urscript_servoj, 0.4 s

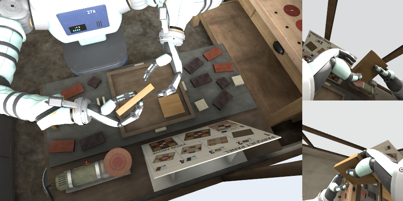R joints 90 38 -48 75 135 -36 88, 589 79 443, -28 92 28, 83 38 -40, 9, tips 12 29 105, 20 51 105, 5 51 106. L joints 97 76 -52 109 99 -71 148, 559 135 425, 35 -85 -39, -82 -48 32, 38, tips 13 -14 104, 20 -64 106, 5 -65 105. Torso joints 235. Base. Camera 779 40 861, -38 16 -91, 32 95 3
servoj([1.5706, 0.6706, -0.8337, 1.3085, 2.3644, -0.6294, 1.5429]) # right
rq_move(227) # right
set_thumb([0.012, 0.029, 0.105]) # right
set_index([0.020, 0.051, 0.105]) # right
set_middle([0.005, 0.051, 0.106]) # right
servoj([1.6984, 1.3324, -0.9163, 1.9020, 1.7262, -1.2355, 2.5915]) # left
rq_move(136) # left
set_thumb([0.013, -0.014, 0.104]) # left
set_index([0.020, -0.064, 0.106]) # left
set_middle([0.005, -0.065, 0.105]) # left
set_torso([0.235])
set_base([0.000, 0.000, 0.0000])

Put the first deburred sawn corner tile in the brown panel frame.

servoj([1.5714, 0.6717, -0.8347, 1.3111, 2.3631, -0.6273, 1.5447]) # right
rq_move(255) # right
set_thumb([0.013, 0.046, 0.099]) # right
set_index([0.019, 0.045, 0.103]) # right
set_middle([0.005, 0.042, 0.101]) # right
servoj([1.7174, 1.2048, -0.9637, 1.8878, 1.6033, -1.2514, 2.7069]) # left
rq_move(175) # left
set_thumb([0.013, -0.020, 0.104]) # left
set_index([0.020, -0.056, 0.106]) # left
set_middle([0.005, -0.061, 0.105]) # left
set_base([0.000, 0.000, 0.0001])
